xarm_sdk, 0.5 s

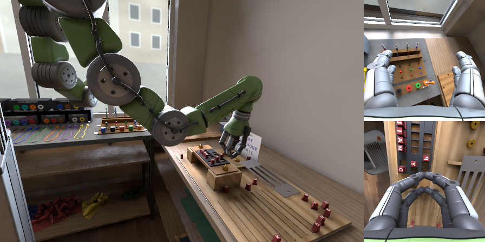R 559 -271 134, 3 17 -99, 97 -24 -1, 0, tips 18 -6 146, 18 7 146, -18 6 147, -18 -6 147. L 499 572 351, 59 52 -62, 78 -57 26, 126, tips 18 74 147, 18 -74 147, -18 -74 147, -18 74 147. Base. Camera 3 -591 425, 65 71 -27, 75 -66 5
right.set_servo_cartesian([558.6, -270.5, 134.0, -179.6, -9.8, 75.9])
right.set_gripper_position(0)
right.move_thumb(18.4, -5.8, 146.3)
right.move_index(18.4, 6.6, 146.2)
right.move_middle(-18.4, 5.8, 147.0)
right.move_ring(-18.4, -6.1, 147.0)
left.set_servo_cartesian([499.5, 571.9, 351.0, 157.5, -48.0, 70.8])
left.set_gripper_position(850)
left.move_thumb(18.4, 74.0, 146.6)
left.move_index(18.4, -74.1, 146.5)
left.move_middle(-18.4, -74.1, 146.5)
left.move_ring(-18.4, 74.1, 146.5)
base.move(0.0, 0.0, 0.0)

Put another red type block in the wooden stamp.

right.set_servo_cartesian([561.6, -268.3, 116.2, -179.9, -10.0, 76.8])
right.move_thumb(18.4, -2.9, 145.4)
right.move_index(18.4, 2.6, 144.3)
right.move_middle(-18.4, -0.2, 144.1)
right.move_ring(-18.4, 1.3, 144.5)
left.set_servo_cartesian([498.4, 571.5, 352.3, 157.3, -48.1, 70.9])
base.move(-0.2, 0.0, 0.0)
